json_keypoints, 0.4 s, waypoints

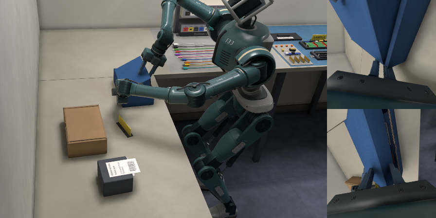R 489 -23 134, 41 1 -91, -91 -3 -41, 45. L 617 33 58, 4 -76 -65, -2 65 -76, 12. Base. Camera 792 1583 1105, -20 -79 -58, -98 19 8
{"right": {"points": [439.6, -24.4, 243.3, 518.3, -22.0, 147.1, 458.9, -24.2, 120.5]}, "left": {"points": [612.9, 124.5, 135.5, 616.9, 43.4, 45.8, 617.5, 22.7, 70.2]}, "base": [0.0, 0.0, 0.000]}

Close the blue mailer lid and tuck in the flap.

{"right": {"points": [417.1, -25.9, 211.3, 519.2, -22.5, 132.3, 437.1, -25.9, 83.7]}, "left": {"points": [611.1, 122.2, 133.2, 613.6, 40.8, 43.6, 614.2, 20.1, 68.2]}}
